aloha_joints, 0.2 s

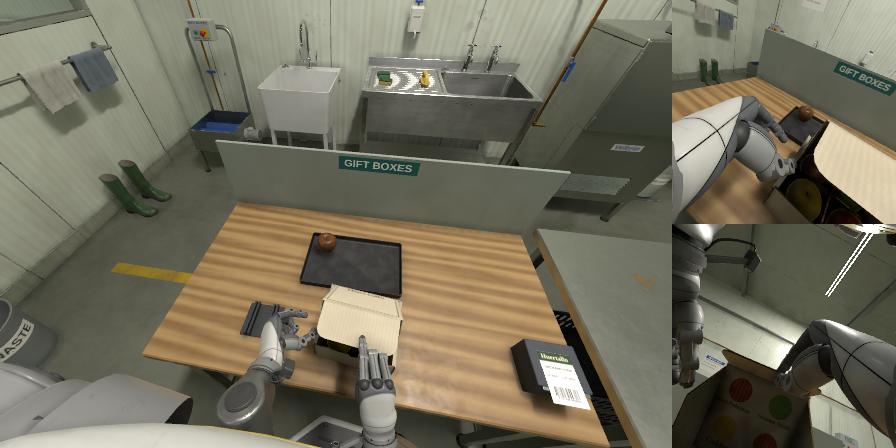R joints 4 26 -79 94 -124 -81 125, 324 9 211, 96 29 -3, 3 0 100, 0, tips 17 40 134, 18 54 135, 7 48 68, -11 47 60. L joints -22 35 -56 128 -58 -62 143, 354 147 159, 61 -51 -60, -65 -76 -1, 16, tips 15 -28 134, 17 -74 136, 7 -46 80, -11 -43 71. Torso joints 880. Camera 127 19 779, 66 17 -73, 24 -97 0
[-0.375, 0.616, -0.979, 2.238, -1.013, -1.087, 2.490, 0.15, 0.015, -0.028, 0.134, 0.017, -0.074, 0.136, 0.007, -0.046, 0.080, -0.011, -0.043, 0.071, 0.071, 0.462, -1.383, 1.641, -2.168, -1.415, 2.175, 0.00, 0.017, 0.040, 0.134, 0.018, 0.054, 0.135, 0.007, 0.048, 0.068, -0.011, 0.047, 0.060, 0.880]

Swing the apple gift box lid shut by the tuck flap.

[-0.227, 0.760, -0.943, 2.356, -0.695, -1.110, 2.311, 0.15, 0.015, -0.028, 0.134, 0.016, -0.073, 0.136, 0.006, -0.047, 0.081, -0.011, -0.043, 0.071, 0.070, 0.462, -1.381, 1.643, -2.161, -1.411, 2.172, 0.00, 0.019, 0.062, 0.125, 0.022, 0.035, 0.126, 0.007, 0.048, 0.068, -0.011, 0.046, 0.061, 0.880]
